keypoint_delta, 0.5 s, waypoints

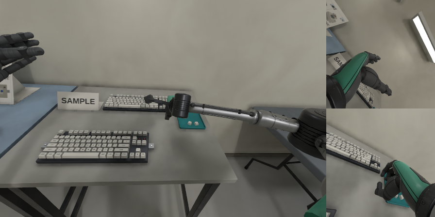R 49 361 481, -10 95 31, 12 -30 95, 9, tips 18 30 106, 18 64 108, 7 43 74, -9 41 66, -22 39 59. L -285 71 316, 73 -17 66, 68 6 -73, 96, tips 15 12 123, 21 -106 124, 4 -106 125, -13 -107 122, -28 -104 102. Camera 1247, 5 57 82, 100 -8 0

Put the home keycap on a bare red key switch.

R565522617518506437525519448t500500501i500499500m500500500r500500500l501500500 L500500500
